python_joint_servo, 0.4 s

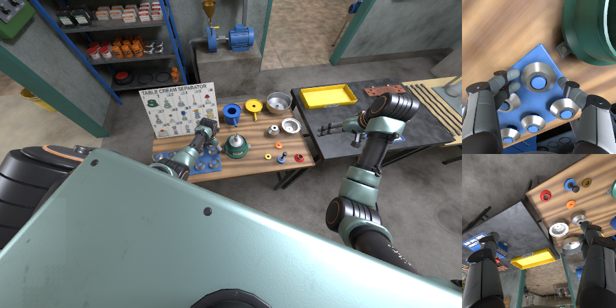R joints 30 5 92 7 -106 -94, 608 -262 334, 27 3 -96, -9 100 0, 126, tips 0 -75 146, 12 74 147, -12 74 147. L joints 17 6 58 5 -75 77, 493 293 41, 0 2 -100, -17 -98 -2, 61, tips 0 40 145, 12 -38 146, -12 -39 146. Torso joints 890. Base. Camera 113 23 872, 42 17 -89, 37 -93 0
right.servo_j([0.532, 0.091, 1.597, 0.120, -1.854, -1.649])
right.gripper.move(0.126)
right.move_thumb(0.000, -0.075, 0.146)
right.move_index(0.012, 0.074, 0.147)
right.move_middle(-0.012, 0.074, 0.147)
left.servo_j([0.302, 0.102, 1.015, 0.084, -1.318, 1.344])
left.gripper.move(0.061)
left.move_thumb(0.000, 0.040, 0.145)
left.move_index(0.012, -0.038, 0.146)
left.move_middle(-0.012, -0.039, 0.146)
torso.move(0.890)
base.move(0.000, 0.000, 0.000)

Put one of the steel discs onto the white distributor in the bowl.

right.servo_j([0.532, 0.091, 1.596, 0.120, -1.854, -1.649])
left.servo_j([0.311, 0.099, 0.982, 0.081, -1.291, 1.343])
left.gripper.move(0.040)
left.move_thumb(0.000, 0.032, 0.145)
left.move_index(0.012, -0.033, 0.147)
left.move_middle(-0.012, -0.033, 0.146)
